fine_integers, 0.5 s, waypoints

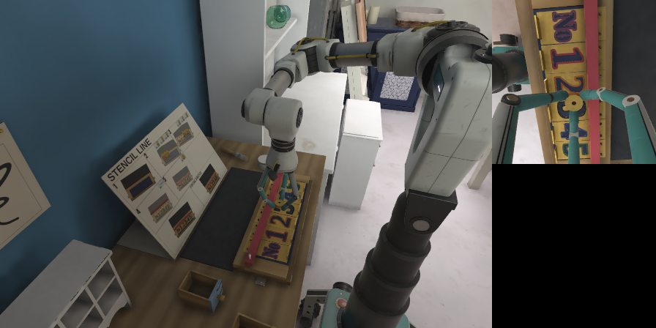R 344 14 89, 0 -1 -100, 88 -48 0, 21, tips 0 -17 199, 14 8 199, -15 9 200. Base. Camera 176 634 716, 32 -73 -60, -92 -39 -2
34375,1401,8916,26993,15964,-118,2107,0,-1676,19855,1434,843,19911,-1508,871,19972,0,0,0

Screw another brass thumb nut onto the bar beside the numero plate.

35780,13703,8919,14047,28070,-37,662,0,-502,19531,-349,69,19216,419,-203,19227,11,-75,1
